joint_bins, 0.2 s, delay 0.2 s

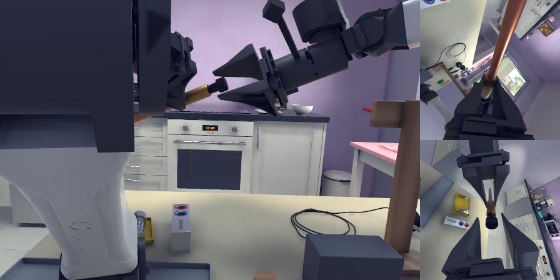R joints 54 10 93 11 71 111, 296 181 293, 25 89 -39, 57 19 80, 46. L joints -15 -40 122 51 37 -90, 320 257 259, 64 -65 -41, 65 17 75, 21. Camera -198 197 288, 98 0 -19, 1 -100 3

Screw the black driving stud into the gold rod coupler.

125 131 118 136 126 64 156 128 128 128 128 128 128 38
